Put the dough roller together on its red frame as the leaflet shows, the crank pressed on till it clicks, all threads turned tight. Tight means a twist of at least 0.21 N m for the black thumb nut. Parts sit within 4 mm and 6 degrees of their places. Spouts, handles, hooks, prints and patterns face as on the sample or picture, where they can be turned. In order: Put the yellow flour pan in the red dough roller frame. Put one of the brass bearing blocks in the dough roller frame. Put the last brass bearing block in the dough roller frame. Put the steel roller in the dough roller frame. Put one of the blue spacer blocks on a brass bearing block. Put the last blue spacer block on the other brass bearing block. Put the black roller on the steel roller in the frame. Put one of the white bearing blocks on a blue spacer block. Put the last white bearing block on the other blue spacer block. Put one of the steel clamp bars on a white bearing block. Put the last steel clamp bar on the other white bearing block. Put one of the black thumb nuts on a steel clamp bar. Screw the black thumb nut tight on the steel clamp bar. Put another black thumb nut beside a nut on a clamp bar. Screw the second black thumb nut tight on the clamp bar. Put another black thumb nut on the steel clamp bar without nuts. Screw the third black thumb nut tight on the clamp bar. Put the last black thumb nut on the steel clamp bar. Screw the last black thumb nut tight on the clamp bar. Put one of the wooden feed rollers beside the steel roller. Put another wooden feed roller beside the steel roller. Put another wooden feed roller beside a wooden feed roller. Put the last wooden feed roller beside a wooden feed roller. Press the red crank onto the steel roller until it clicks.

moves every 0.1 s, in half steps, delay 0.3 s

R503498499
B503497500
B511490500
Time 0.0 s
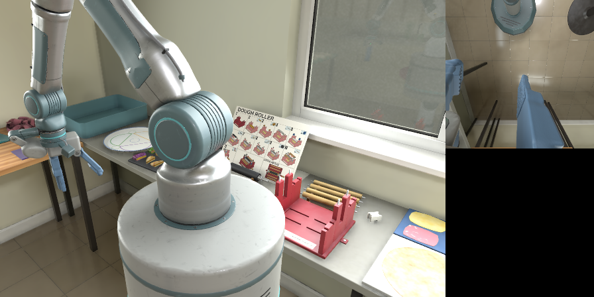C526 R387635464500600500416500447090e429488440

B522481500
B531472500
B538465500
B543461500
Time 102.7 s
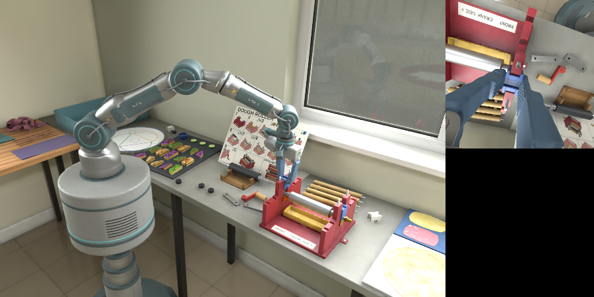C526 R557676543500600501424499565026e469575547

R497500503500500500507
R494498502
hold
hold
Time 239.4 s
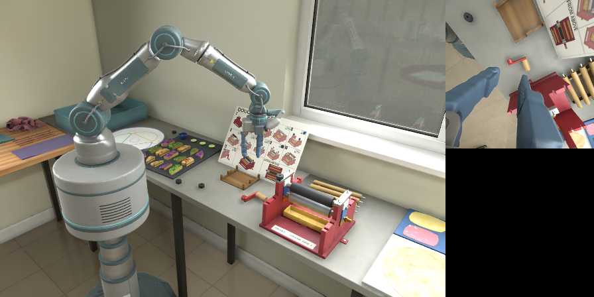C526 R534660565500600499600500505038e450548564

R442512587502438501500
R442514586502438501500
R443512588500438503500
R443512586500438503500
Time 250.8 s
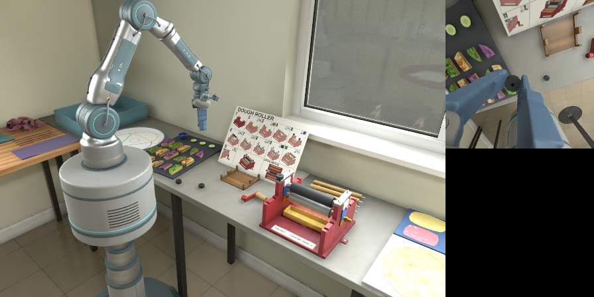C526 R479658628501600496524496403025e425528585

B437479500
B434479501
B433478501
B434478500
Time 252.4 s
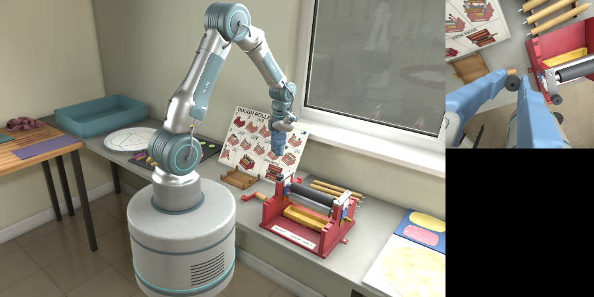C526 R557658563501600496524496403025e504528520

hold
hold
hold
R503496488
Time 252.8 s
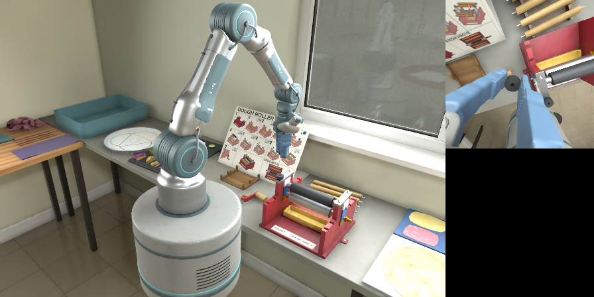C526 R560658560501600496524496403025e507528517

R507496479500498500500
R513496464500496500500
R518496451500494500500
R520502443500494500500
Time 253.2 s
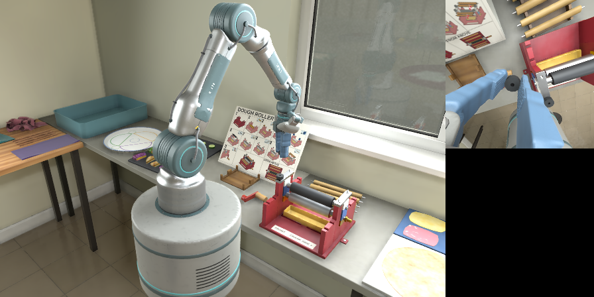C526 R560658560501600496524496403025e507528517

R521510444500494500500
R517518455501494498500
R509520469499494498500
R503514484
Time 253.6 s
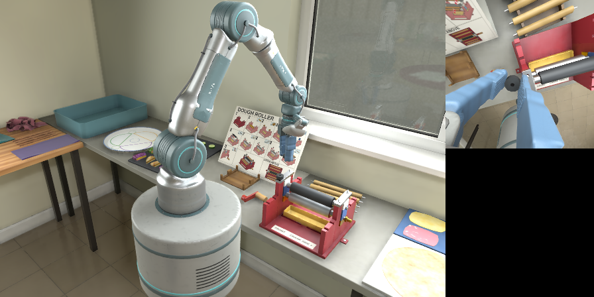C526 R564658551501600496528496404025e508527513

R500508494
R499504497
hold
hold
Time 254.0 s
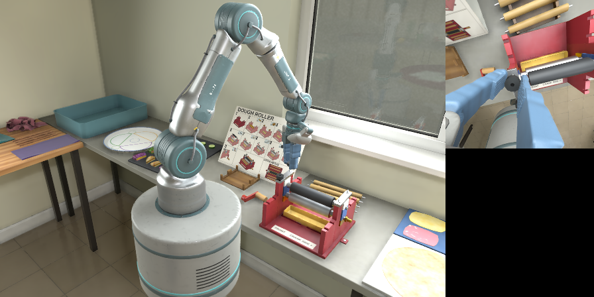C526 R567662544502600496531496405025e511528511

hold
R498502499506500502500
R499506502510500503500
R499508502508500502500
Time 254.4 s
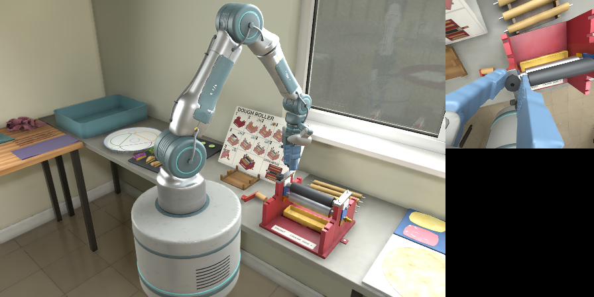C526 R567663544502600496531495405025e511528511

R500510500
R498514499
R499516497
R499516497
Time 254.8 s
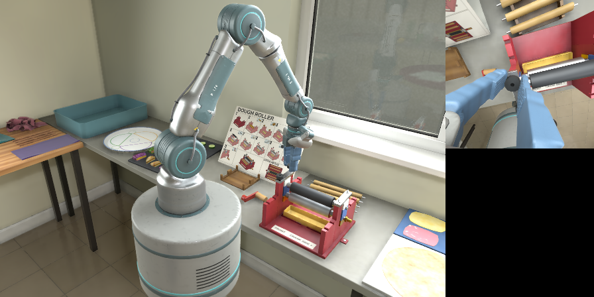C526 R567665544500600500531500405025e513528511

hold
hold
R496508499498500499500
R496502499500500500500
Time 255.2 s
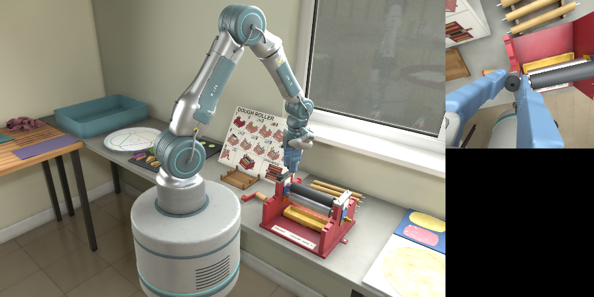C526 R567665544500600502531501405025e514529511

R496500499
R498502499
R498508499
R498514499
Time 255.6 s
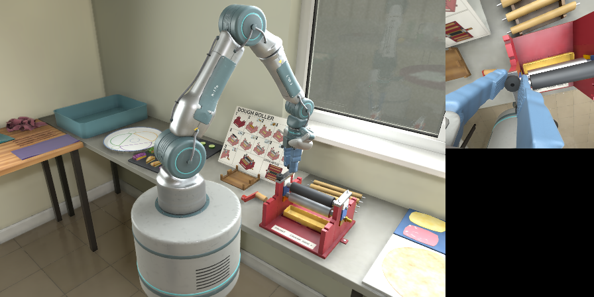C526 R567665544500600502531502405025e514529511

R498516499
hold
hold
R496514499
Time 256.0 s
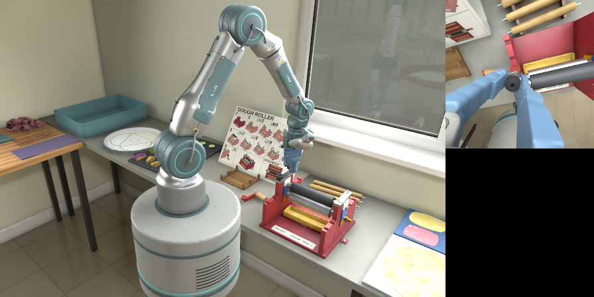C526 R567665544500600502532502405025e514529511

R496510499
R496506499
R496500499
R496496499
R496490499
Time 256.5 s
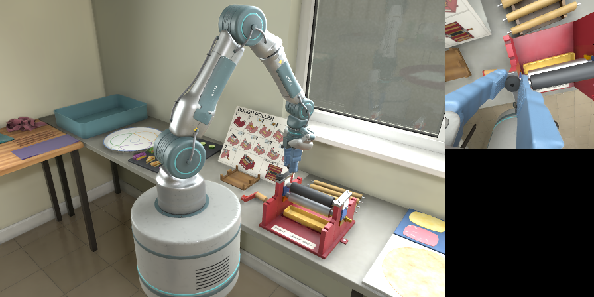C526 R567665544500600502531502405025e514529511

R499488497
R499490497
hold
hold
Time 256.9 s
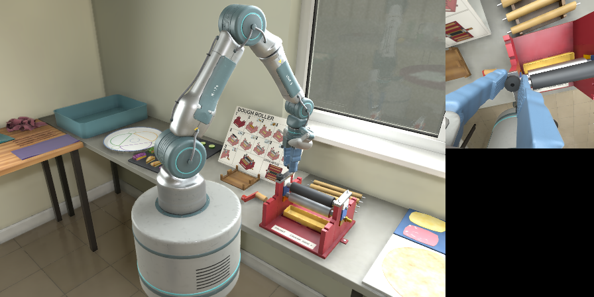C526 R567665544500600501531501405025e513529511

hold
R499498497
R499498496498500499500
R501500498
R500506500
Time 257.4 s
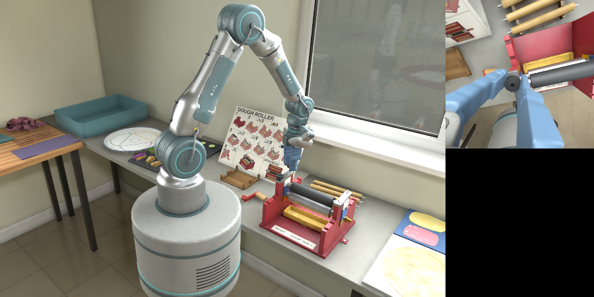C526 R567664544500600501531501405025e512528510

R498514499
R497518497
hold
hold
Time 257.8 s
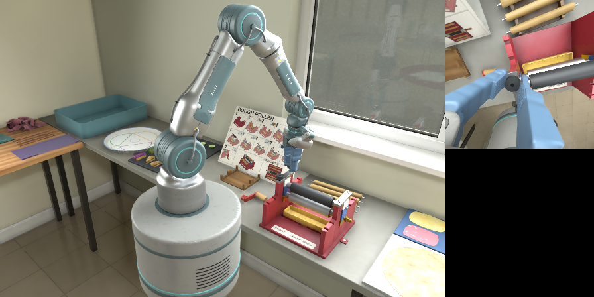C526 R567665544500600500531500405025e513529511

R497506497500500500500
R496502499
hold
hold
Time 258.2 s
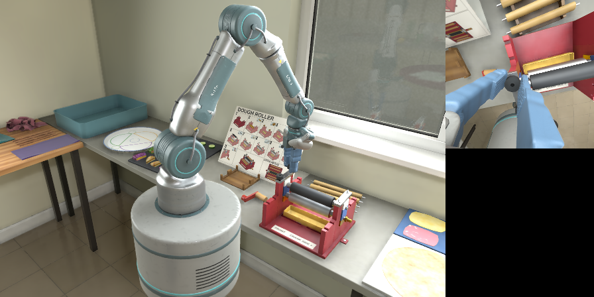C526 R567665544500600501531501405025e514529511

R496506499
R496510499
R496514499
R497518497
hold
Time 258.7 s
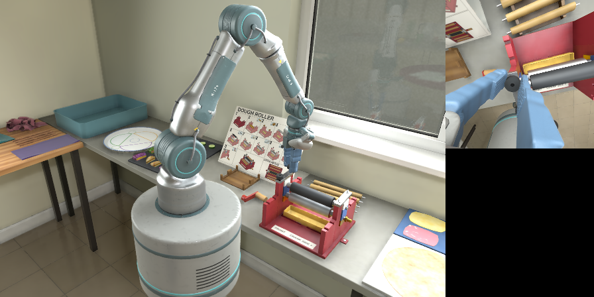C526 R567665544500600502531502405025e513529511

hold
R497516497
R496514499
R496508499
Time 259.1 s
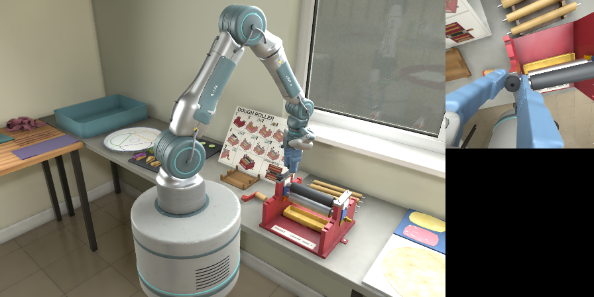C526 R567665544500600503531502405025e514529511

R497504497
R497498497
R497494497
R496490499
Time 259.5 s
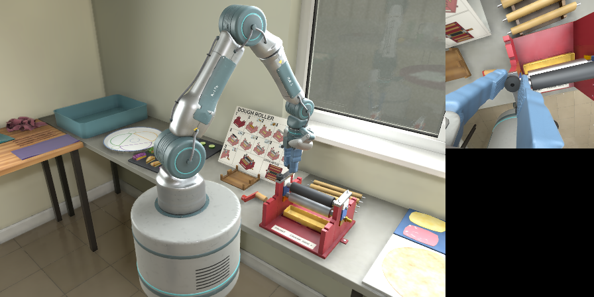C526 R567665544500600502531502405025e514529511

R498490499501500498500
hold
hold
hold
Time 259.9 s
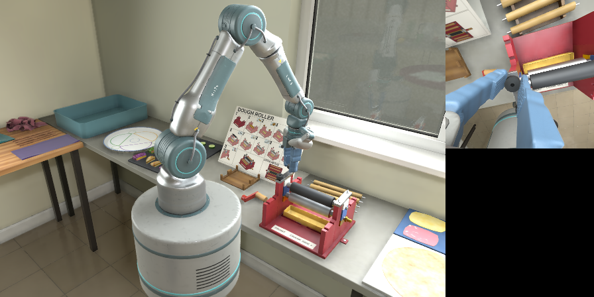C526 R567665544500600501531501405025e513529511

R501496498501500496500
R501494496500500494500
R499498496500500494500
R499506497
R498514499
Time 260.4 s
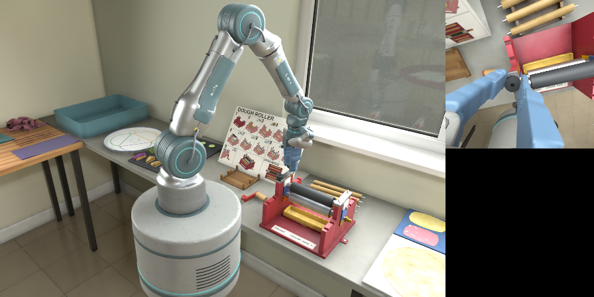C526 R567664544502600502531501405025e512528510

R498518499
R498514499
hold
hold
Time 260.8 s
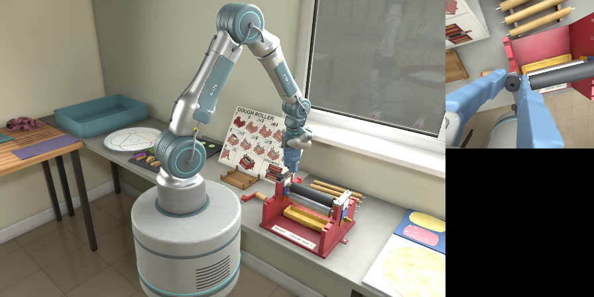C526 R567665544505600502531500405025e512528511

R499506497
R498500499500500500500
hold
R499502497
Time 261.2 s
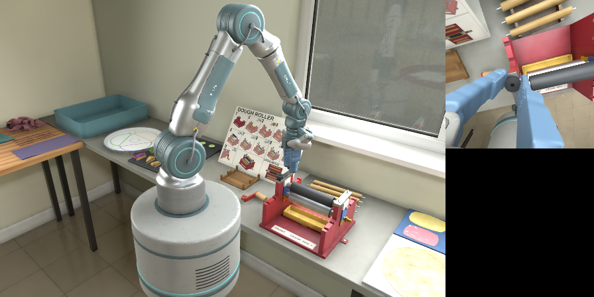C526 R567665544504600503531501405025e513528511

R497508497
R497514497
R497516497
hold
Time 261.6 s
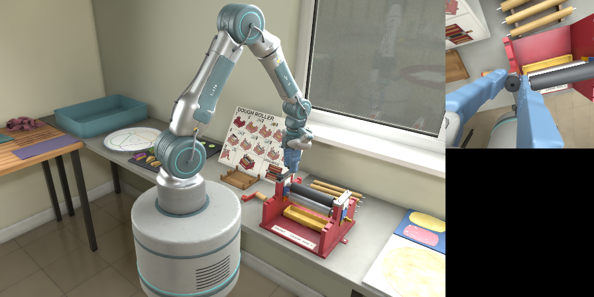C526 R568665544504600503532501405025e512528510

hold
R497514497
R497510497
R497506497
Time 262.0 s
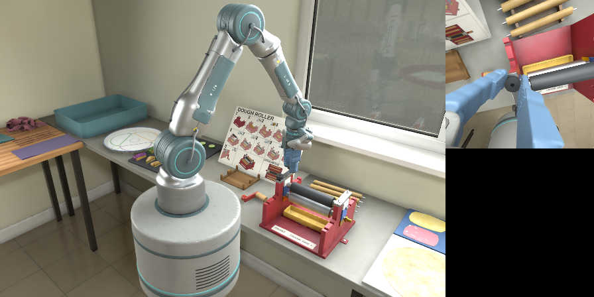C526 R568665544504600504531502405025e513528510

R497500497
R497496497
R497490497
R499488497
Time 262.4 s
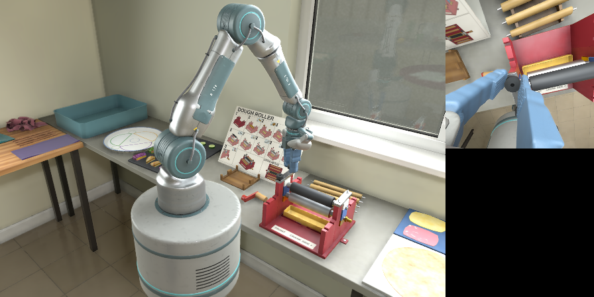C526 R568665544504600503531501405025e513528510

R499490497
hold
hold
hold
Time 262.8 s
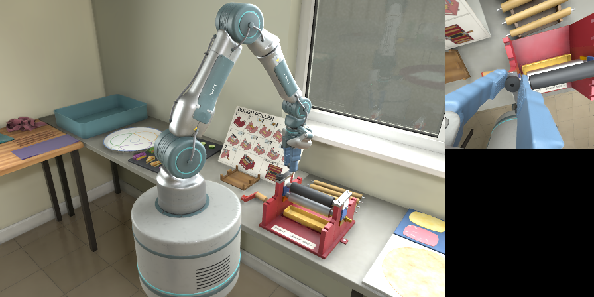C526 R567664544504600503531501405025e511528510

R498498499
R497498501499500497500
R497502501
R498506499
R499514497
R499516497
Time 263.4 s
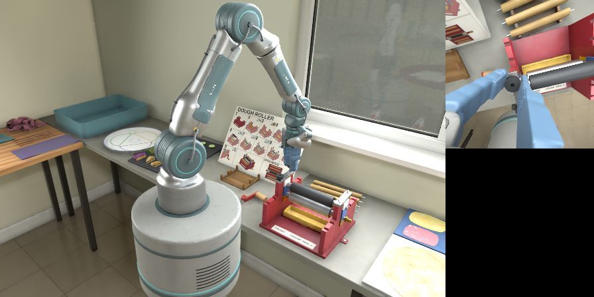C526 R567664545505600502531500405025e511527510

R500512500
hold
hold
R497500497501532504500
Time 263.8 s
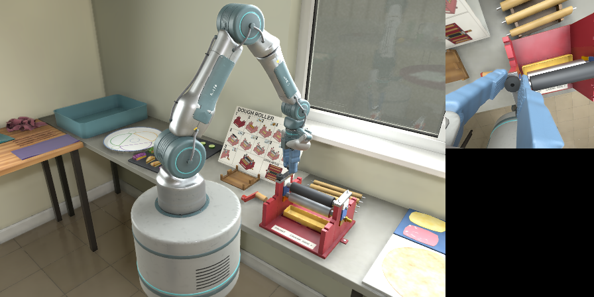C526 R567667544505600502531500405025e512528511

R491500495501568511500
R487500495500594508500
R486500497500608504500
R486500500500614502500
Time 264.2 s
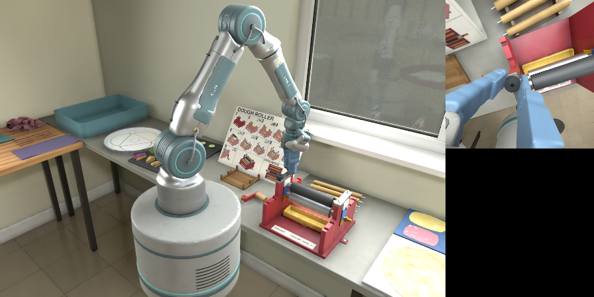C526 R567667544503600501516501401025e513529512

R486500502501616502500
R489500504501616502500
R490500507501616501500
R492500509502616501500
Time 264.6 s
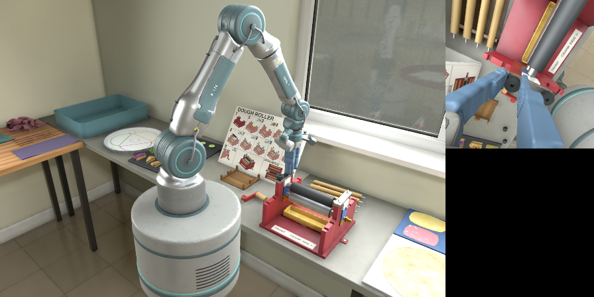C526 R564667544501600500440501420025e513529512

R496500511501616503500
R498500512502616502500
R501500510502616500500
R503500510500616500500
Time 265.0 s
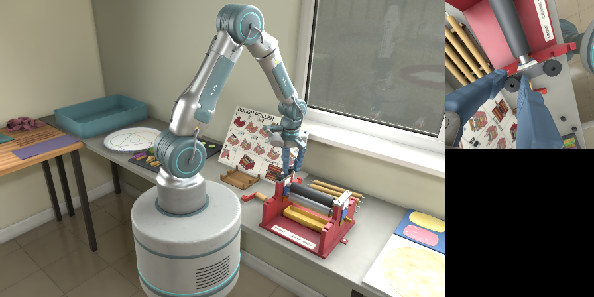C526 R562667547501600500400501495025e512529513

R505500509501616502500
R508500506503616500500
R511500506500616500500
R512500503500616500500
